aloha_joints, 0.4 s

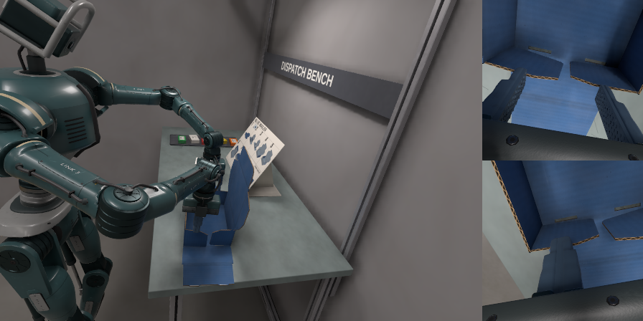R joints 74 28 -87 87 80 -88 -32, 472 -118 81, -9 -1 -100, 100 0 -9, 0. L joints 88 26 -107 80 92 -72 -36, 518 131 86, -1 0 -100, -100 0 1, 76. Torso joints 504. Base. Camera 442 -797 648, 19 89 -41, 98 -14 14
[1.542, 0.458, -1.870, 1.397, 1.605, -1.264, -0.635, 0.69, 1.286, 0.497, -1.520, 1.514, 1.397, -1.533, -0.558, 0.00, 0.504, 0.000, 0.000, 0.000]

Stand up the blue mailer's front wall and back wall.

[1.544, 0.446, -1.914, 1.401, 1.628, -1.234, -0.627, 0.69, 1.268, 0.492, -1.531, 1.499, 1.399, -1.525, -0.568, 0.00, 0.497, 0.000, 0.000, 0.000]
